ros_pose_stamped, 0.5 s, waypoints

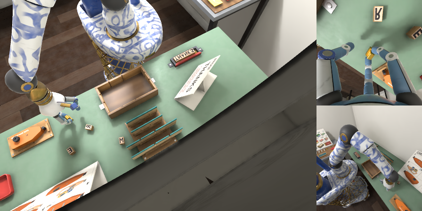R 299 -415 49, 8 0 -100, 22 -97 2, 38, tips 0 -48 147, 16 6 150, -15 5 150. Camera 737 -255 736, -34 21 -91, 59 81 -3
pose: {position: {x: 0.2989, y: -0.4147, z: 0.0491}, orientation: {x: 0.993, y: 0.113, z: 0.039, w: 0.003}}
gripper: {position: 0.0384}
thumb: {thumb_x: 0.0000, thumb_y: -0.0482, thumb_z: 0.1468}
index: {index_x: 0.0162, index_y: 0.0058, index_z: 0.1501}
middle: {middle_x: -0.0152, middle_y: 0.0055, middle_z: 0.1498}

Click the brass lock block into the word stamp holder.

pose: {position: {x: 0.3314, y: -0.2300, z: 0.1057}, orientation: {x: 0.947, y: 0.048, z: 0.288, w: -0.132}}
gripper: {position: 0.0237}
thumb: {thumb_x: 0.0000, thumb_y: -0.0484, thumb_z: 0.1468}
index: {index_x: 0.0039, index_y: 0.0036, index_z: 0.1456}
middle: {middle_x: -0.0029, middle_y: 0.0038, middle_z: 0.1454}
